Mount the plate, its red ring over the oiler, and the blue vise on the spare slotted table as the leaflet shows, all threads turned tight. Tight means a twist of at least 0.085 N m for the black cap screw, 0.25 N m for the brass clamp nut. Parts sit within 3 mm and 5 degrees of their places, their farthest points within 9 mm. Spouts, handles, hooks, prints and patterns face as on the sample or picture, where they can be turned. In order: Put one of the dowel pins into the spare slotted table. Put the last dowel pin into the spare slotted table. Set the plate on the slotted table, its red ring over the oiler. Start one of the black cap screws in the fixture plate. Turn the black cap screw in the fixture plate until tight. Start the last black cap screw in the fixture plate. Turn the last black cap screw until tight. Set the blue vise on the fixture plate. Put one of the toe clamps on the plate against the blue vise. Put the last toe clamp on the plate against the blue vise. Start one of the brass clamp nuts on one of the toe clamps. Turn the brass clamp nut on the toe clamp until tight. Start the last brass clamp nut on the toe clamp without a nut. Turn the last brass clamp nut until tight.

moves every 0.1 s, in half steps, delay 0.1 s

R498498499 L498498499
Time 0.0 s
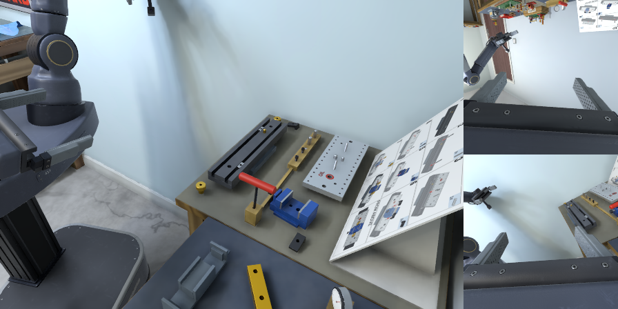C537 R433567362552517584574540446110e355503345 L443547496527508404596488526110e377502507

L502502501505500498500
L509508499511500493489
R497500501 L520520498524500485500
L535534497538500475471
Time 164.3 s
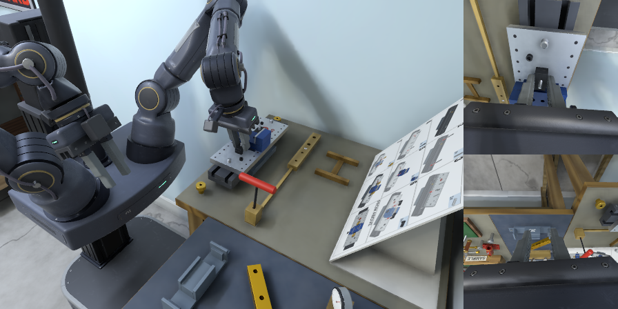C537 R448600360544587478544500590030e347549354 L509620416523596518418509556019e497548482

hold
hold
hold
hold
L499488502
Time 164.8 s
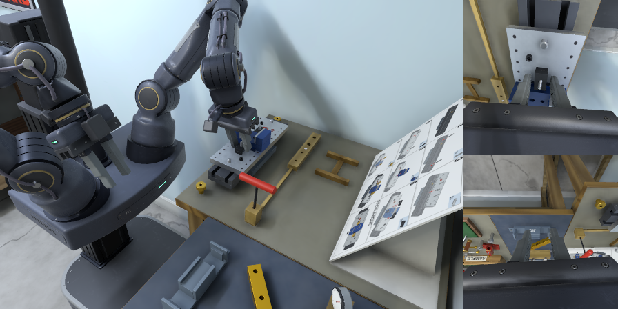C537 R448600360544587478544500590030e347549354 L508620416523596518418509556030e497548482

L499474502
L499450502500498500500
L501430504498494499500
L507410517494482498500
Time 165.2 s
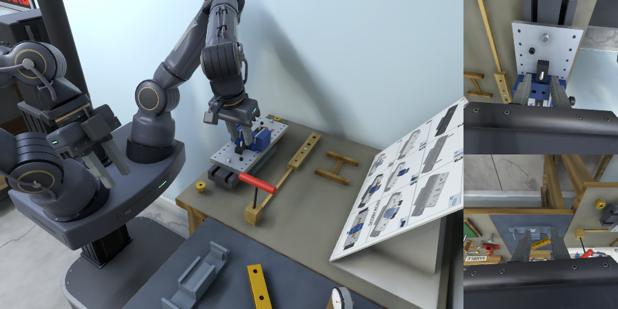C537 R448600360544587478544500590030e347549354 L509611416522596519417509555030e494546483

L514400532491468497500
L526410553484444497500
L536434569479424495503e433474553
L541470579477412494500e430478550
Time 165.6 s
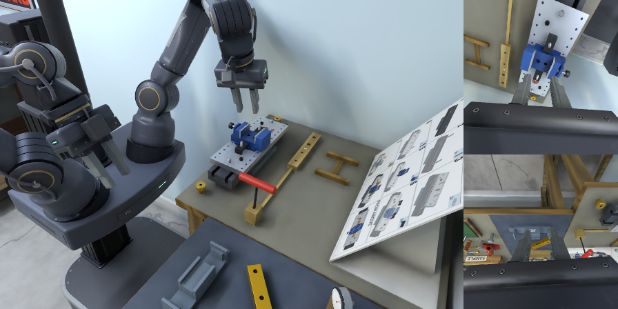C537 R448600360544587478544500590030e347549354 L514594426518597515403515520030e481540492

L542496582479408495505
L544516587480404497500
L545530585479404499500
L543544584481404500500
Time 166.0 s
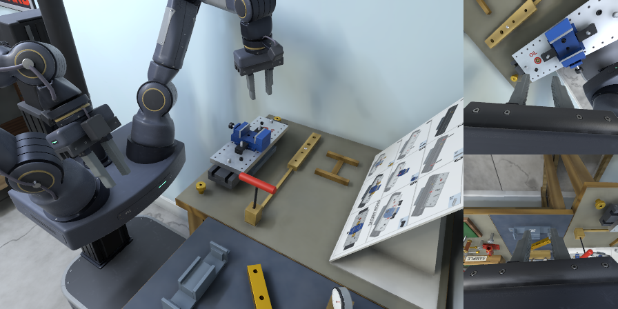C537 R448600360544587478544500590030e347550354 L523596443511599510413515453035e468536498

L543554584483404501503
L542562582485406501500
L542568582487408502500
L539574577490412505500
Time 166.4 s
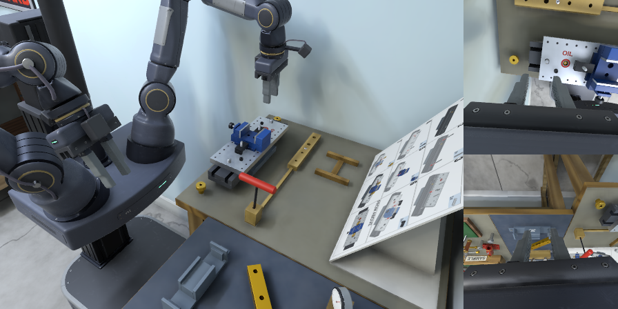C537 R448600360544587478544500590030e347550354 L532609460505600504463506407038e465536499

L537578570492420506500
L529574556494434504500
L521566543495450502500
L511546525497470501500
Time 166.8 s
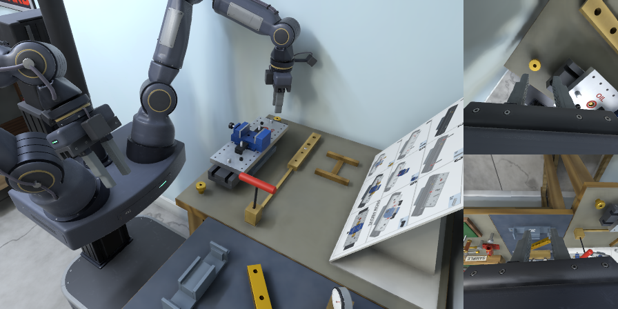C537 R449600360544587478544500590030e347550354 L539624472500600501510501401038e471538501

L506532515500486500500
L501514504
L498504499500500500500
L498498499
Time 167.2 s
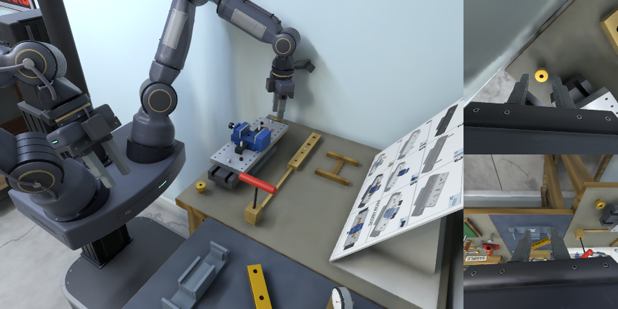C537 R448600360544587478544500590030e347550354 L539628473500600500517500401038e473539502

hold
L500500500
L499508497
L499518497499500497500e508506509
L498524499
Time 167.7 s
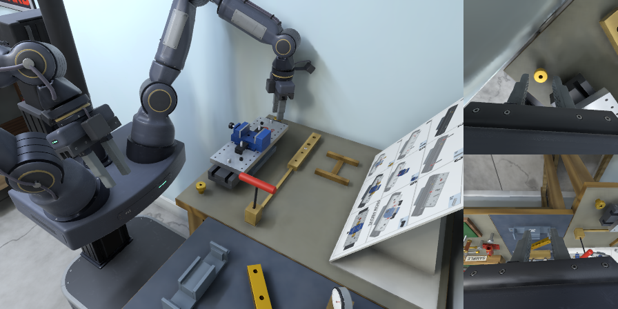C537 R448600360544587478544500590030e347550354 L540630473500600500517500401038e474540502

L497522501
L500514500
hold
hold
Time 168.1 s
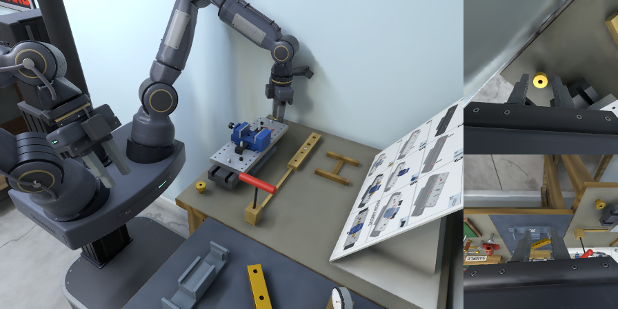C537 R449600360544587478544500590030e347549354 L540633473500600500517500401038e475541503

L498498499500500500462
hold
hold
hold
hold
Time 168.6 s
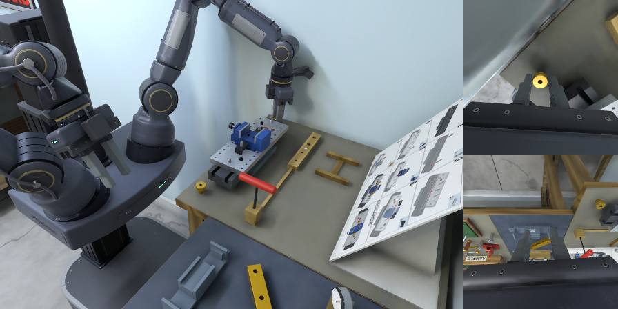C537 R448600360544587478544500590030e347549354 L540633473500600500517500401023e476541503

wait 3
L497488501
L498474499500498500500
L496454494500492500500
L491436484500480500500
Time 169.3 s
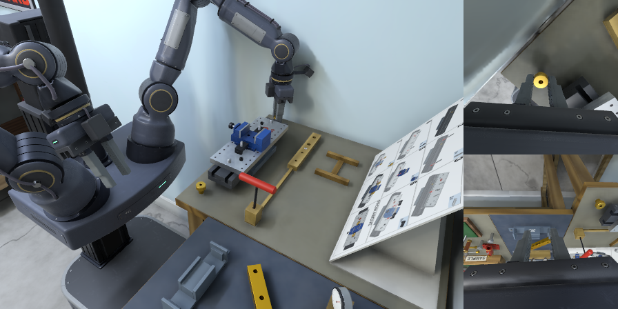C537 R448600360544587478544500590030e347549354 L540630473500600500518500402023e473540502

L482422466500456500500
L472418446500432500500
L466430433500416500500
L463446428500410500500
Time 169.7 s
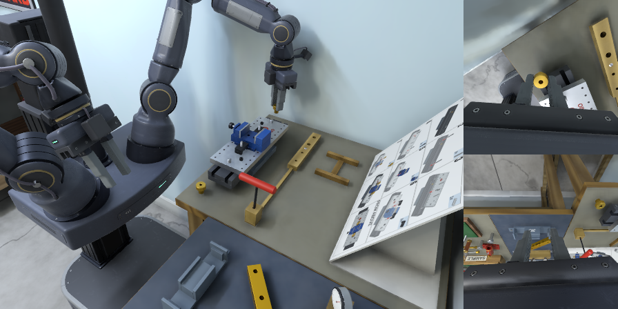C537 R448600360544587478544500590030e347549354 L535615465501600500552500414023e468537499

L463462428500408500500
L463470428500406500500
L461480428500404500500
L463490428498408499500
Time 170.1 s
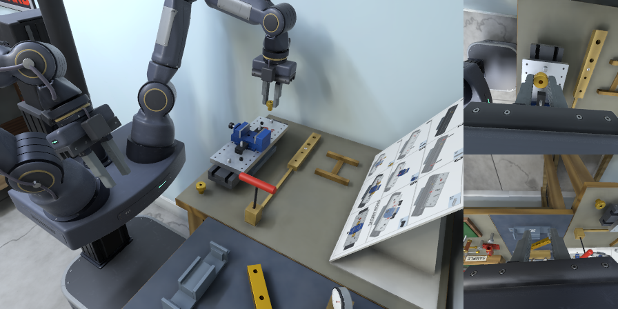C537 R448600360544587478544500590030e347549354 L528607450501600501593500464023e468536498

L467498436498418499500
L475504449498434499500
L482510466500454500500
L489514482500474500500
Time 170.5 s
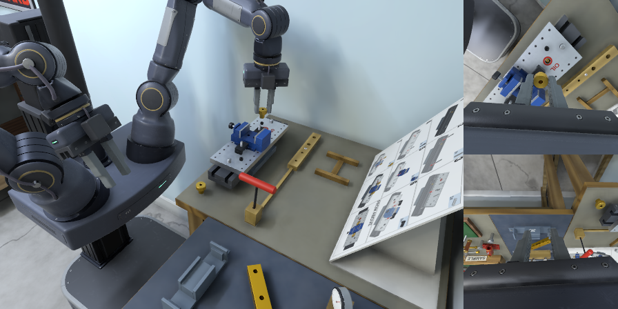C537 R448600360544587478544500590030e347549354 L522607437500600501599499516023e472537496

L494508494500488500500
hold
hold
hold
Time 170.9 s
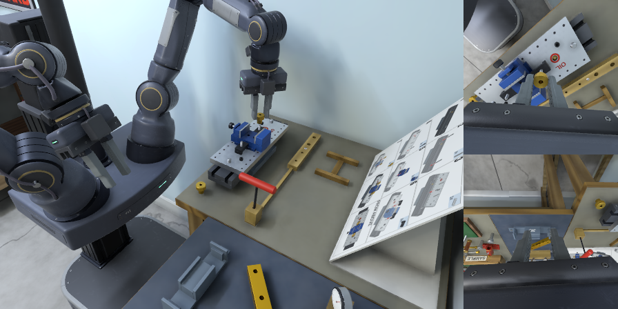C537 R448600360544587478544500590030e347549354 L521609436500600501597500524023e473537495

L499502502
L501506503
L501508503
L500510500
L500510500
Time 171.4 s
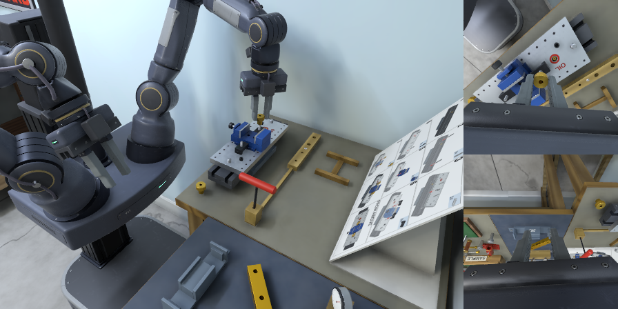C537 R448600360544587478544500590030e347549354 L521610436500600501597500524023e473537495

L500510500
L499510502
L497510501
L497510501
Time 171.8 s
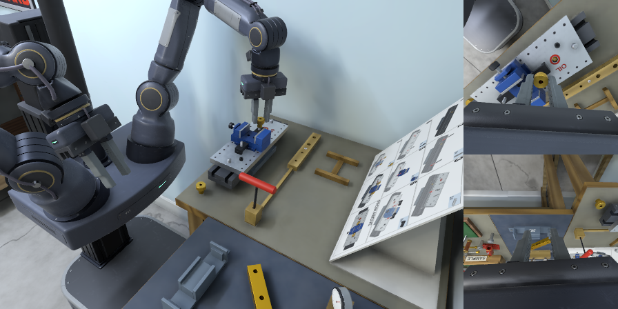C537 R448600360544587478544500590030e347549354 L521613436500600501597500524023e474537495

L499510502
L499498502
hold
hold
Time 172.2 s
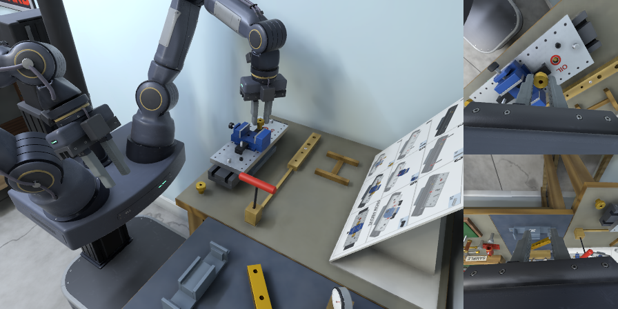C537 R448600360544587478544500590030e347549354 L521613436500600501597500524023e474538495

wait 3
L499498502500502500500
L499498504500518500500
L499498504500538500500
L499498504500572500500
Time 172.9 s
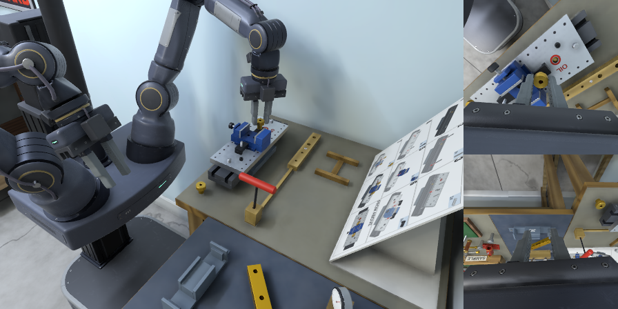C537 R448600360544587478544500590030e347549354 L521613436500600501599500516023e474538495

L499498504500600500500
L499498504500616500500
L499498502501616503500
L499498502501620503500
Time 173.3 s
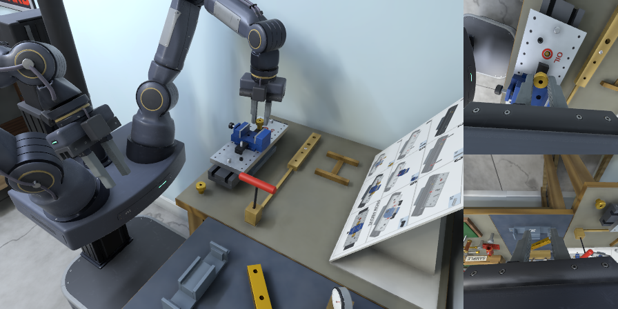C537 R448600360544587478544500590030e347549354 L521613436500600500586500450023e474538496

L499498502502620501500e510506508
L499498502502622501500
L499498502501618503500
L499498502502618501500
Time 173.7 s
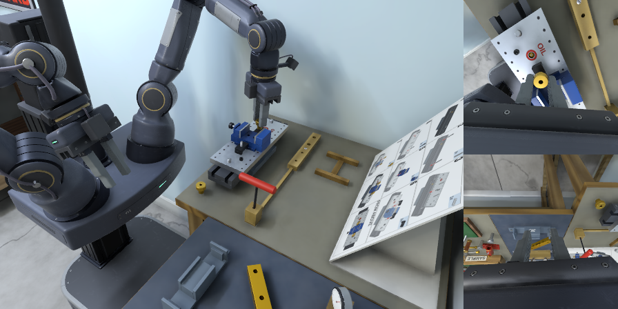C537 R448600360544587478544500590030e347549354 L521613436500600500530500405023e475539497

L499498502502616501500
L499498502502618501500e514510509
L499498502502618501500
L500498500502618501500
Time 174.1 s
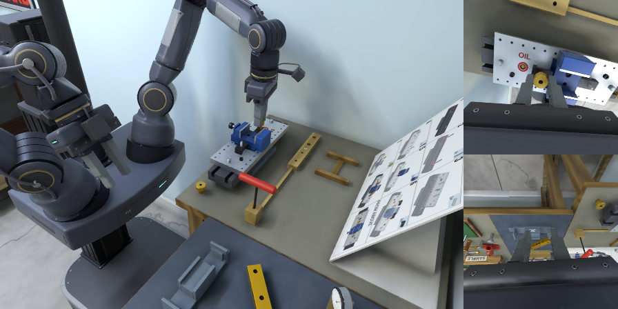C537 R448600360544587478544500590030e347550354 L521614436500600500440500420023e477540499

L500498500502616501500
L500498500500620500500e517512512
L500498500500620500500
L500498500500618500500
